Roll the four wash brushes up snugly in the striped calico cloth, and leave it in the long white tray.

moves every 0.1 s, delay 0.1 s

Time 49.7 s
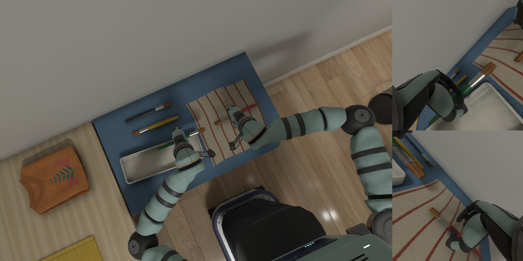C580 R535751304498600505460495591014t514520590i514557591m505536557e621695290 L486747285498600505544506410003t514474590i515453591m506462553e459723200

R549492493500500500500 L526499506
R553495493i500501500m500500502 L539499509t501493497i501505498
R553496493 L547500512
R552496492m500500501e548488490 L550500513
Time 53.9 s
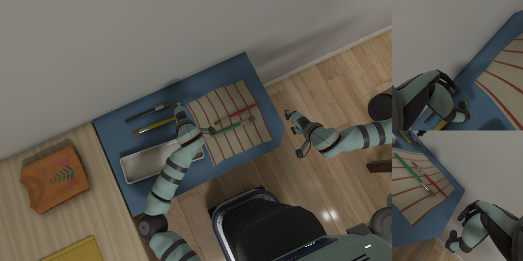C580 R583746298498600505460495591015t514520590i514559591m505536562e666684279 L481749307495599511540512409018t513482590i514439592m505464562e465718212

L452499507502501501500
L453501506502501501500
L458505506502500501500
L466508505
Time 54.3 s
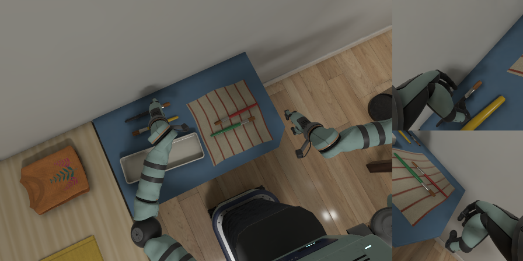C580 R583746298498600505460495591015t514520590i514559591m505536562e666684279 L461750311495599513539514409018t513482590i514439592m505464562e462715210

L477508503
L486506501
L493503500
L498500499
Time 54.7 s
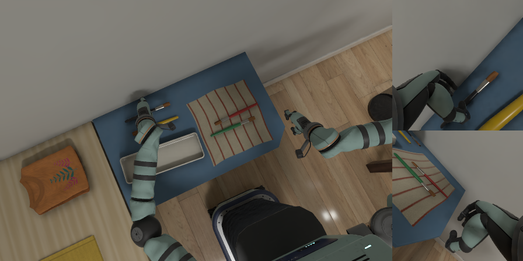C580 R583746298498600505460495591015t514520590i514559591m505536562e666684279 L453754312494599514539515409018t513482590i514439592m505464562e462715210

hold
R500499499
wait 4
L501498499
hold
L501498499
hold
hold
L500509499t501497500i501503500
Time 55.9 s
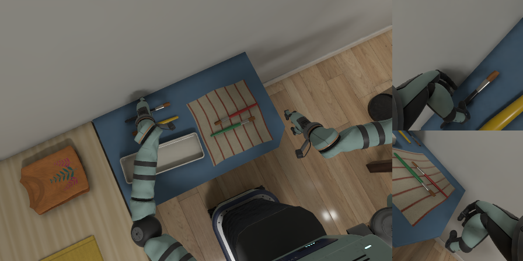C580 R583746298498600505460495591015t514520590i514559591m505536562e666684279 L453754312494599514539515409018t513482590i514439592m505464562e462715210

L500518500t501495500i501505500
L500519500i501505500
L500515499i500505500
L500508498t500498500i500505500
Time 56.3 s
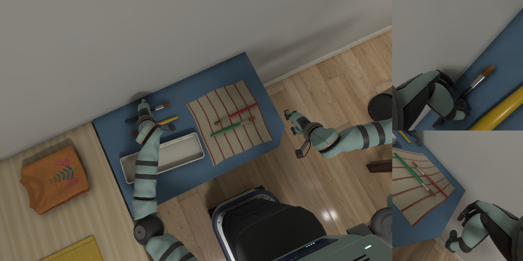C580 R583746298498600505460495591015t514520590i514559591m505536562e666684279 L453761313494599514539515409011t514478590i515444592m505464562e464718211

L500503498i500505500
Lt501498501i501505500
Lt501498501i501505500
Lt501497501i501505500
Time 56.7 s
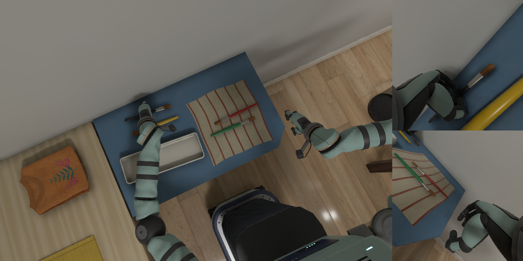C580 R583746297498600505460495591015t514520590i514559591m505536562e666684279 L453762312494599514539515409005t514475589i515450592m505464562e465719211

Lt500501501i500501499
Lt500499501i500503498m500500499
Lt501497500i501505497m500500497
Lt501496499i501505497
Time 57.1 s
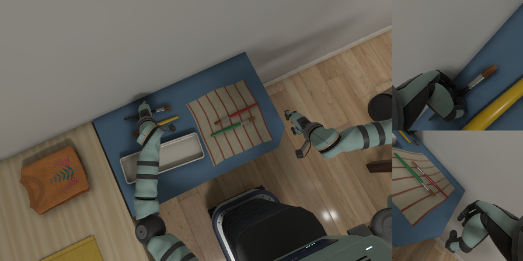C580 R583746298498600505460495591015t514520590i514559591m505536562e666684279 L453762313494599514539515409004t514474589i515452592m506464562e465719211

Lt501495499i501506497m500500497
L499500499m500500497
L500492499
L501482499i501506497m500500497
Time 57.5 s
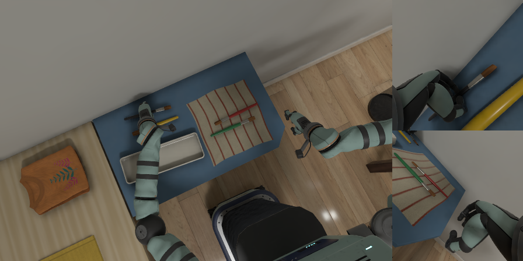C580 R583746298498600505460495591015t514520590i514559591m505536562e666684279 L453762312494599514539515409002t514473589i515452592m506464557e464718211

L506469498
L514463496
L530473494499500500500m500500498e498492502
L544488493
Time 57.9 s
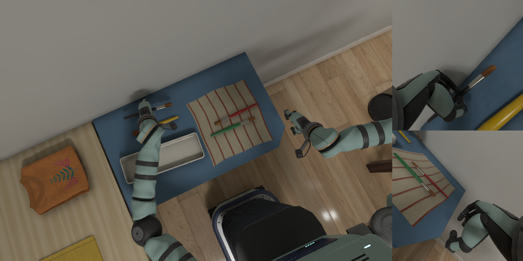C580 R583746298498600505460495591015t514520590i514559591m505536562e666684279 L457750312494599514539515409003t515473589i515452592m506464555e462715210

L550497493498500499500
L551499493m500499499
L551499493498500499500
L550499493498500499500
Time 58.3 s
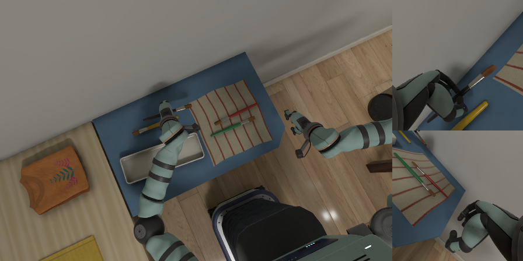C580 R583746298498600505460495591015t514520590i514559591m505536562e666684279 L479749309495599512539513409003t515473589i515452592m506463553e466718213

L550498493498500499500
L551498493498500499500e518505516
L551499492498500499500
L550499492498499499500
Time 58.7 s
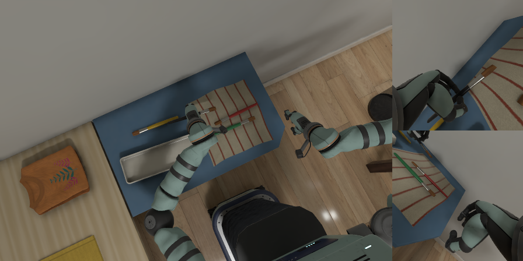C580 R583746298498600505460495591015t514520590i514559591m505536562e666684279 L501749306496600509539510409003t515473589i515452592m506463553e474721219

L550498493498500499500
L549499493498500499500
L548502492498500499500
L543507493498500499500
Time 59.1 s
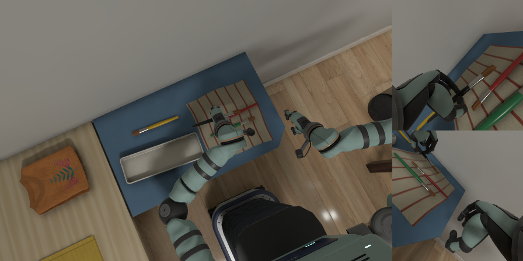C580 R583746298498600505460495591015t514520590i514559591m505536562e666684279 L523749303497600506540507409003t515473589i515452592m506463553e486725225

L528515495e517505505
L511522497
L501519498
L499513499
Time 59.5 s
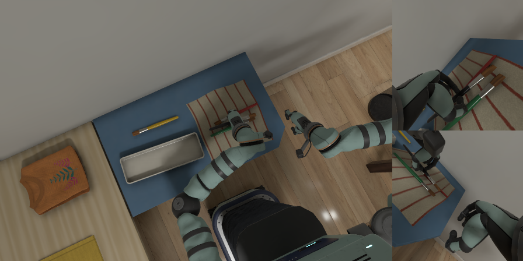C580 R583746298498600505460495591015t514520590i514559591m505536562e666684279 L534757301497600505540505409003t515473589i515452592m506463553e491728226

L499506499
hold
hold
hold
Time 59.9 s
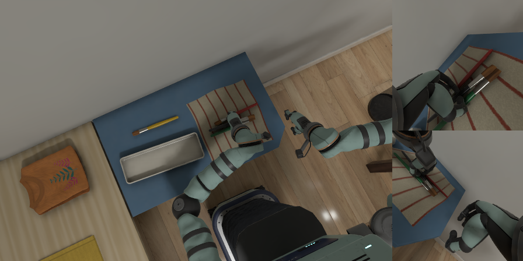C580 R583746298498600505460495591015t514520590i514559591m505536562e666684279 L534760301498600505540505409003t515473589i515452592m506463553e491728225

hold
hold
hold
L499499499
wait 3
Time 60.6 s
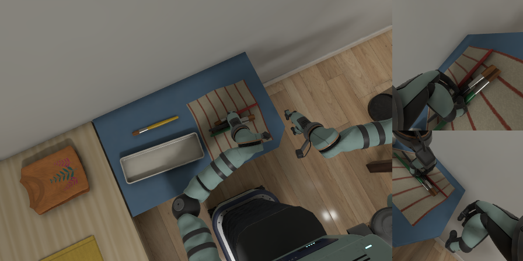C580 R583746298498600505460495591015t514520590i514559591m505536562e666684279 L533760302498600505540505409003t515473589i515452592m506463553e491728225

L499497498t500497499i501504498
L499496498t500499500i500501500
L500495499t500501500i500499500
L500492499t500502500i500498500
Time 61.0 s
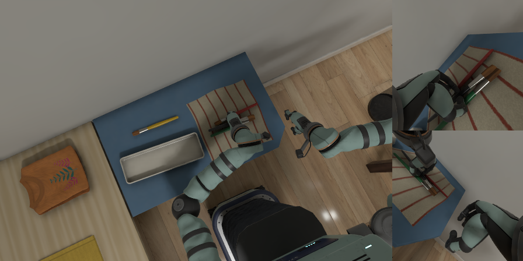C580 R583746298498600505460495591015t514520590i514559591m505536562e666684279 L533759301498600505540505409004t515473590i515451592m506463553e491728225

L500486499t500503500i500498499
L497480499t499505500i499493499m500501503
L486478498t499509502i498489500m500500505
L473480497t500506501m500500505
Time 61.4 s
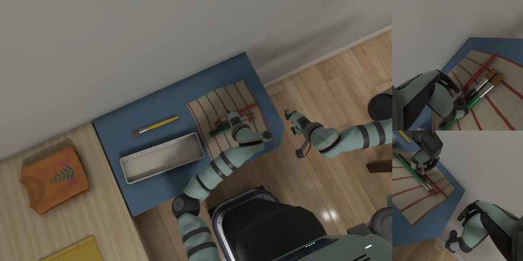C580 R583746298498600505460495591015t514520590i514559591m505536562e666684279 L532753302498600505540505409010t514478590i515446591m506463555e489726226

L461487497501501500500t500503500m500500505e472492489
L453494497i500498500m500500504e467493484
L449498497501501500500m500500503e469494481
L449498497e471494480
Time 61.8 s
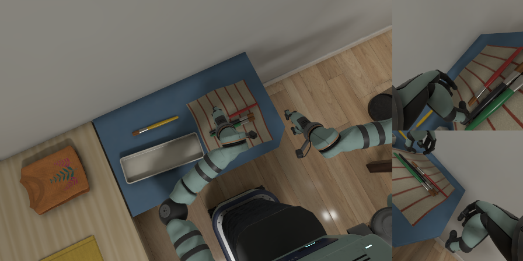C580 R583746298498600505460495591015t514520590i514559591m505536562e666684279 L514749301498600506539506408019t514483590i514439592m506463561e476723219

L450498496501501501500m500500501
L450499497
L450499497
L450498497501501500500
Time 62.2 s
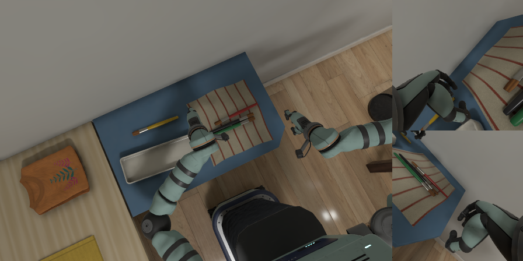C580 R583746298498600505460495591015t514520590i514559591m505536562e666684279 L492749300497600507538507408019t514482590i514439592m506463562e465721210

L451499497
L452501497501501501500
L457505497
L465509497
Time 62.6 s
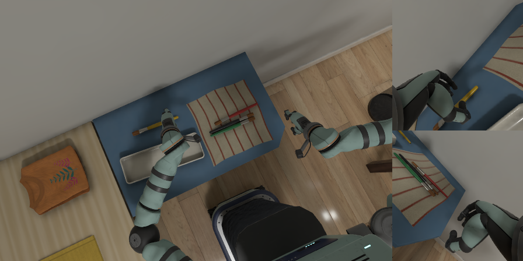C580 R583746298498600505460495591015t514520590i514559591m505536562e666684279 L471750300497600508536508407019t514482590i514439592m506463562e459718203

L476508498
L485506499
L493503499
L498500499
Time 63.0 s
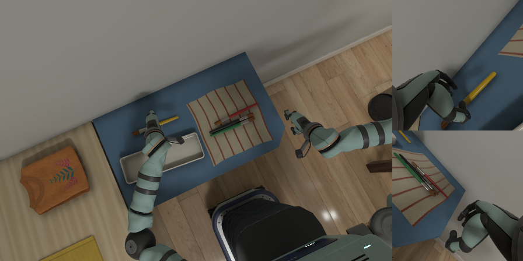C580 R583746298498600505460495591015t514520590i514559591m505536562e666684279 L461754299497600508536508407019t514482590i514439592m506463562e458719201

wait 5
L501498499
hold
L501499499
hold
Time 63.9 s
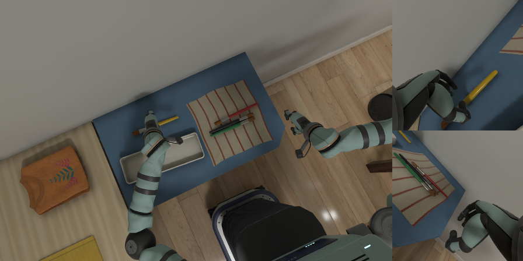C580 R583746298498600505460495591015t514520590i514559591m505536562e666684279 L461754299497600508536509407019t514482590i514439592m506463562e458719201

hold
L500508499t500495501i500505500
L500518500
L500519500t500496500i500505500
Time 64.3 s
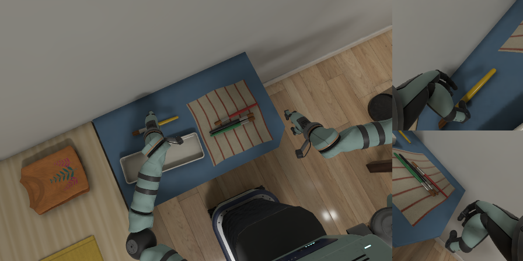C580 R583746298498600505460495591015t514520590i514559591m505536562e666684279 L461758300497600508536508407014t514479591i514442592m506463562e459721201

L500515499i501505500
L500509498t501498500i501505500
Li501505500
Lt501498501i501505500
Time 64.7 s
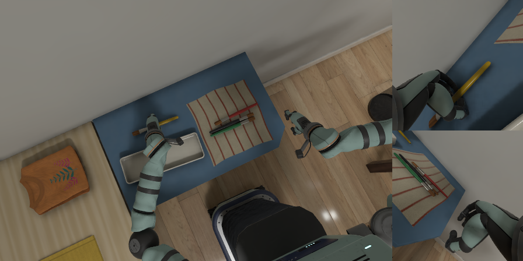C580 R583746297498600505460495591015t514520590i514559591m505536562e666684279 L461762299497600508536509407008t514476590i515448592m506463562e459722200

Lt500498501i500505500
Lt500497501i500505500
Lt500501500i500501499
Lt501498499i501503498m500500499
Lt501496499i501505497m500500497
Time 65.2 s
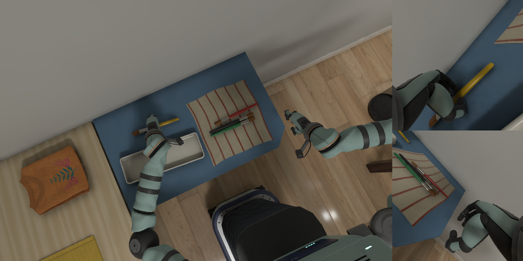C580 R583746298498600505460495591015t514520590i514559591m505536562e666684279 L461762300497600508536509407005t514475590i515451592m506463562e459722201

Lt501495499
Lt501495499i501506497m500500497
L500499500m500500497
L500491500
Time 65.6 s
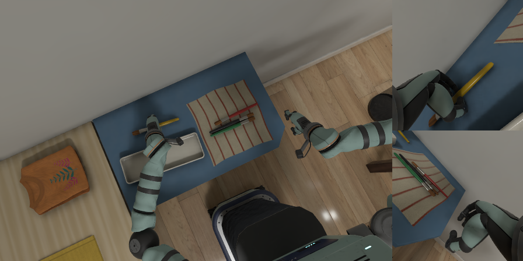C580 R583746297498600505460495591015t514520590i514559591m505536562e666684279 L461762300497600508536509407003t515474589i515452591m506463558e459722201

L501481499m500500497
L507469499
L517463498t500494498i501506498m500500498e497485507
L532474499500499500500m500500498e502491511
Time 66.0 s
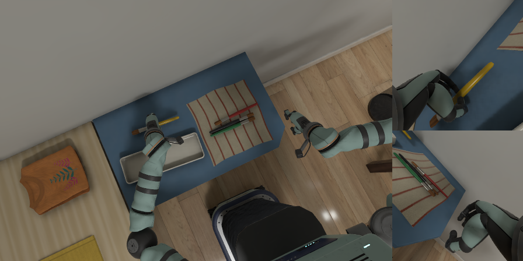C580 R583746298498600505460495591015t514520590i514559591m505536562e666684279 L463753300497600508536509407003t515474590i516453591m506463555e458718202

L545489499499498500500
L551497500499498499500
L552498500499498499500
L553499500
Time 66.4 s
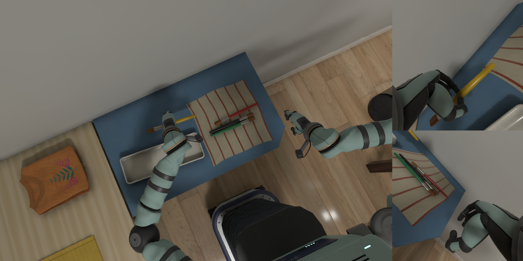C580 R583746298498600505460495591015t514520590i514559591m505536562e666684279 L482749300497600507539508408003t514474590i516453592m506463554e463720209

L553499499499498500500
L552498499
L552498500500498499500
L552499499499498499500
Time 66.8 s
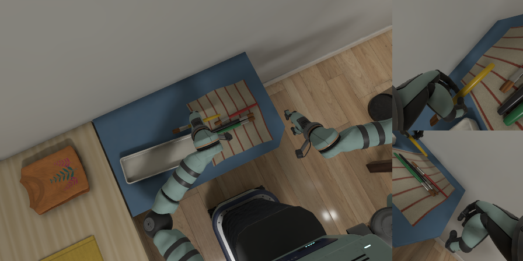C580 R583746298498600505460495591015t514520590i514559591m505536562e666684279 L505749300497600506541507409003t514474590i516453592m506463554e474724218

L551499499
L550500499499498499500e533502520
L546503499
L532512499
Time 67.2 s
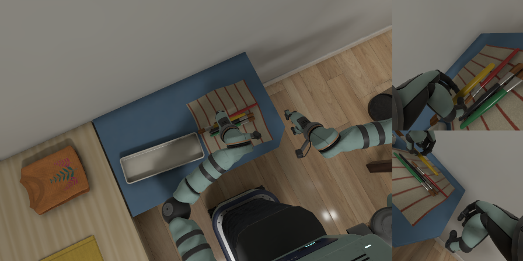C580 R583746298498600505460495591015t514520590i514559591m505536562e666684279 L528749300498600505544505410003t514474590i516453592m506463554e489725226

L515520498
L504519498
L500514499
L500506499
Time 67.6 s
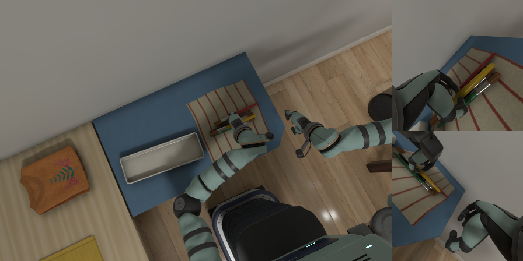C580 R583746298498600505460495591015t514520590i514559591m505536562e666684279 L534757300498600504544505410003t514474590i516453592m506463554e492729226

L500501498
hold
Lt501493497m500499499
hold
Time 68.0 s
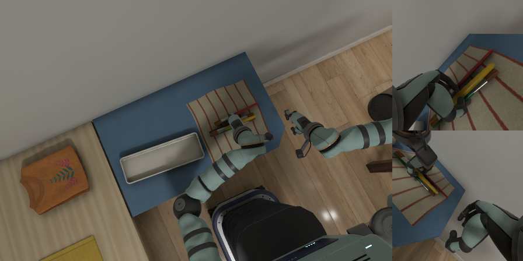C580 R583746298498600505460495591015t514520590i514559591m505536562e666684279 L534759300498600505544505410004t514474590i516453592m506462553e492729225

hold
L499498499
L498498499
hold
L499499498500499500500
hold
